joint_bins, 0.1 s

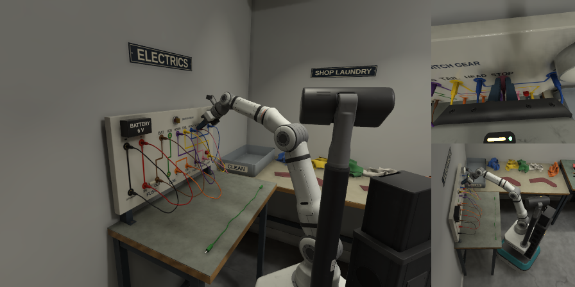R joints -15 17 60 21 57 -27, 682 237 310, 61 47 -64, 62 -79 0, 11. Torso joints 231. Base. Camera -420 597 492, 90 -37 -23, -38 -93 0

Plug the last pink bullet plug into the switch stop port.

129 126 130 128 128 127 59 128 128 128 128
